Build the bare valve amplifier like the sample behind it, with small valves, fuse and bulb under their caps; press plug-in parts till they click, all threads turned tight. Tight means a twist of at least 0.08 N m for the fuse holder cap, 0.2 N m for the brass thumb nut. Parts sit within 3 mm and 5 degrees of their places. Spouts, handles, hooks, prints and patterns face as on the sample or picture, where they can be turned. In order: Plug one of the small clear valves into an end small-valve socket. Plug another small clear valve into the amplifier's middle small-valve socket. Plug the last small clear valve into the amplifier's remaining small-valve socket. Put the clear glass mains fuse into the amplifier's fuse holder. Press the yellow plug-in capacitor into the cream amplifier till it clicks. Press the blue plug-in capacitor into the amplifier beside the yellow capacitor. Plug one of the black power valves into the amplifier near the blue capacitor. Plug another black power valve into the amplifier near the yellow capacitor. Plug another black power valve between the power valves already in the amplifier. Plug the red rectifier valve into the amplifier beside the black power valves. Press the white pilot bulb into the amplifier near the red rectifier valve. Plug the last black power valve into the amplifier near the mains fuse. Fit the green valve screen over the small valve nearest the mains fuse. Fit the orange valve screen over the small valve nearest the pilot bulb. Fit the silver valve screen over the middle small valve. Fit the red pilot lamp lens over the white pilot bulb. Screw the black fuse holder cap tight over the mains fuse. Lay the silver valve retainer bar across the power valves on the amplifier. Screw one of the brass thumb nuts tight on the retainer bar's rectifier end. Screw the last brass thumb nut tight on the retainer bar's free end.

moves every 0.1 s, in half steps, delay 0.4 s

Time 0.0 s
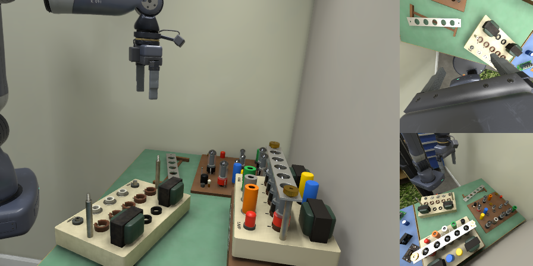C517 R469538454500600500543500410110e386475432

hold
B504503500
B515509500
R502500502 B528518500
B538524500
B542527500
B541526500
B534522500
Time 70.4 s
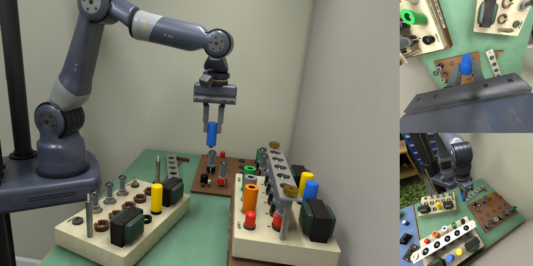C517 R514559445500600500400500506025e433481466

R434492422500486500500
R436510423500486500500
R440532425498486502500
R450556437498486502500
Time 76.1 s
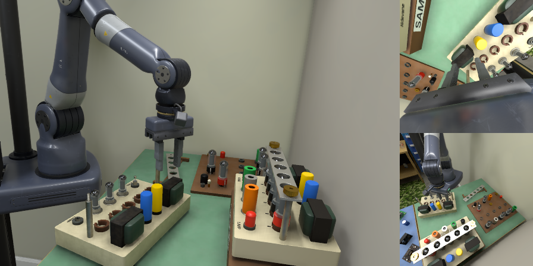C517 R489578427500600499425499434041e423478462

R543500597502410500500
R543498597502410500500
R543498599500410500500
R543502597500410500500
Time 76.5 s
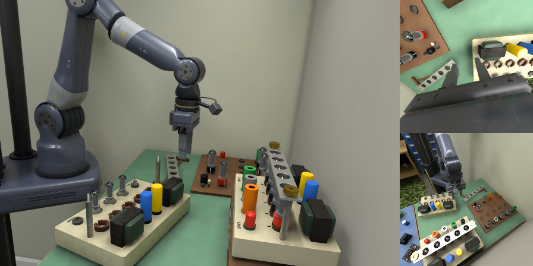C517 R499578448500600499484499401041e427479468

R542504595502414500500
R542510595502426500500
R540518590502442498500
R533528571502464498500
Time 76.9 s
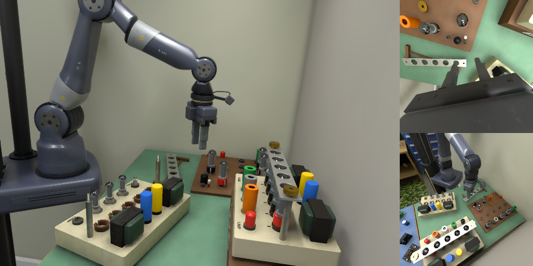C517 R509578470500600499551500414041e433481474

R520532545500484498500
R509522521
hold
hold
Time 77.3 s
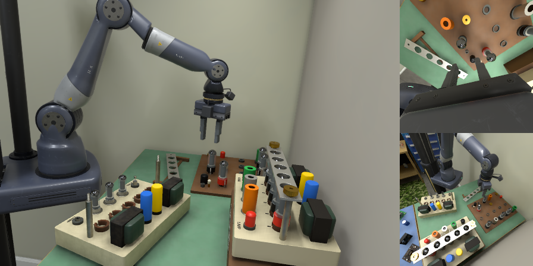C517 R518581491500600500589500455041e442485481

hold
hold
hold
hold
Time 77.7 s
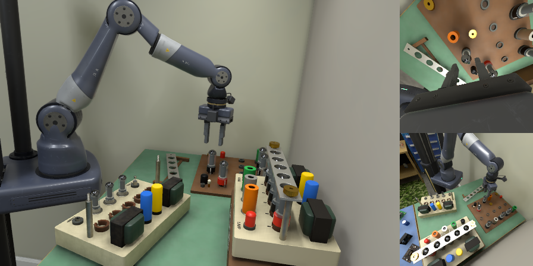C517 R521585497500600500592500461041e446488484

R498500498
hold
R498498498
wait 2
R498516500
R498534500
R498544500
R498542500
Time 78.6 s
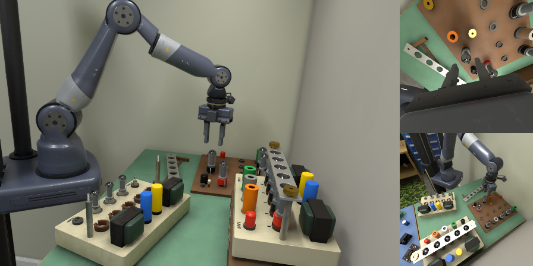C517 R521585497500600500592499461041e445488484

R498536500
R498528498
R498514498
hold
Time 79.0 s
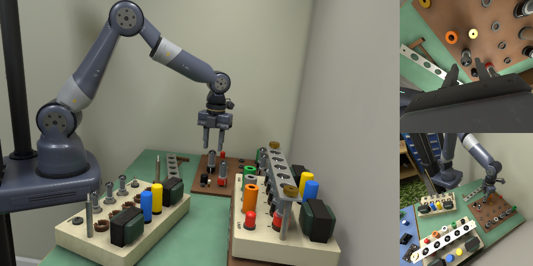C517 R521592497500600500592500461041e448489484

hold
hold
R500500500500500500460
hold
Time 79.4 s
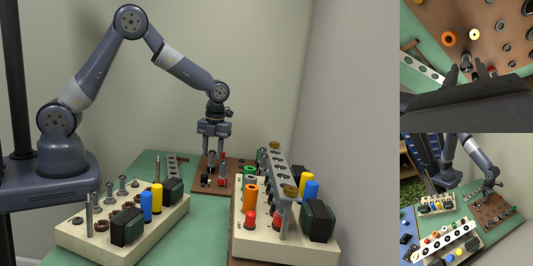C517 R521598497500600500592500461041e451491485

hold
hold
hold
hold
hold
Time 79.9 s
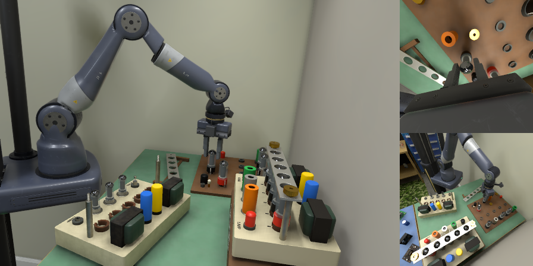C517 R521598497500600500592500461031e451491485

hold
R498486500
R498468500
R493446489
R483426474500504500500
R470422455500512500500
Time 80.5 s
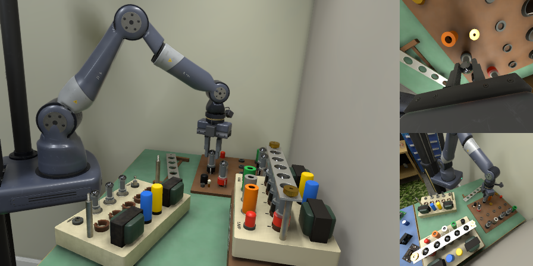C517 R521598497500600500592500461027e451491485

R458430438500520502500
R452442427500528502500
R446452420500536500500
R446458420500542500500
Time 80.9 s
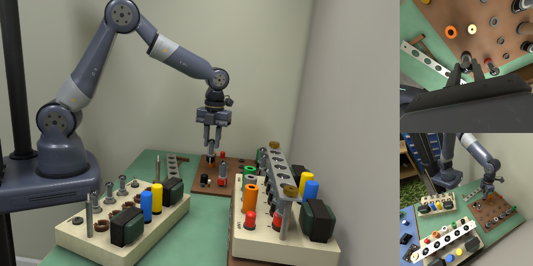C517 R518585493501600500591499459027e445487483

R445460418500548502500
R447464418500548502500
R447466418500548500500
R447466416498548500500
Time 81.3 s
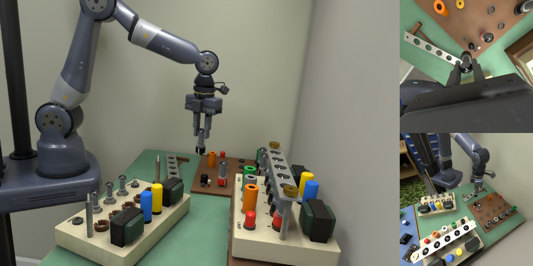C517 R508573477501600500579500439027e431480477

R445466416498548502500
R445466416500548502500
R447466416500548500500
R447466416498550500500
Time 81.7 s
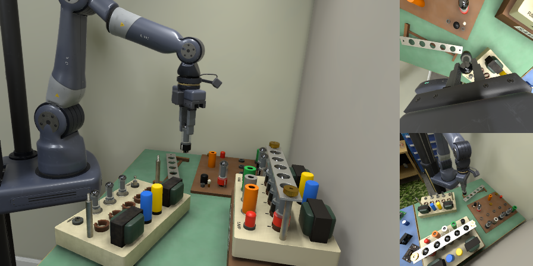C517 R496565459500600501552500414027e418476473

R447466418498548502500
R449470416500548502500
R447476414500548500500
R445492414498548500500
